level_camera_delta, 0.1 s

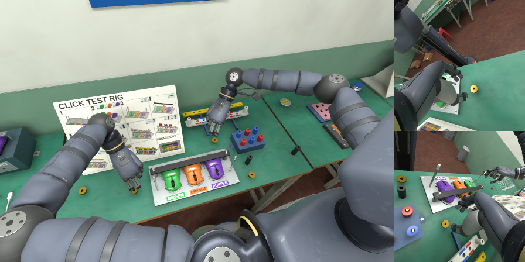R 119 634 496, 0 100 -1, -55 0 -83, 39, tips 14 20 125, 24 74 125, 7 73 125, -10 40 65, -22 39 57. L -204 646 267, 1 100 0, -65 0 76, 37, tips 15 -21 124, 24 -73 125, 6 -73 125, -10 -40 64, -22 -40 58. Base. Camera 742, 4 79 61, 100 -5 0

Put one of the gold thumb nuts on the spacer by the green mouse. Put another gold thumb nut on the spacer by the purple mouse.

R499535509500524501501t500500500i500499500m500500500r500500501l501500502 L495537497500491501499t500500500i500500500m500501500r500500502l501500501 B500500500
